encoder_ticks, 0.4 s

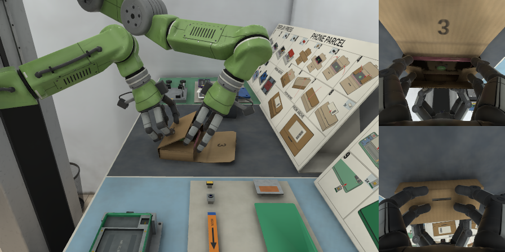R joints -44 -20 15 112 135 102 100, 380 9 857, 43 9 -90, -4 100 8, 43, tips 18 -29 130, 18 30 131, -18 29 131, -18 -29 130. L joints -21 24 33 27 133 145 -125, 456 8 859, -48 0 -88, 0 -100 0, 108, tips 19 62 146, 18 -62 146, -18 -62 147, -18 62 147. Torso joints 772. Base. Camera 549 -586 1160, -17 89 -42, 98 18 -2
1547,1820,2214,3325,3583,3208,3184,43,18,-29,130,18,30,131,-18,29,131,-18,-29,130,1811,2321,2428,2357,3561,3697,624,108,19,62,146,18,-62,146,-18,-62,147,-18,62,147,772,0,0,2048

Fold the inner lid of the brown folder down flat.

1530,1853,2208,3276,3534,3230,3198,43,18,-29,130,18,29,131,-18,30,131,-18,-29,131,1818,2373,2373,2406,3590,3604,680,104,19,59,146,18,-59,146,-18,-59,147,-18,58,146,772,0,0,2048
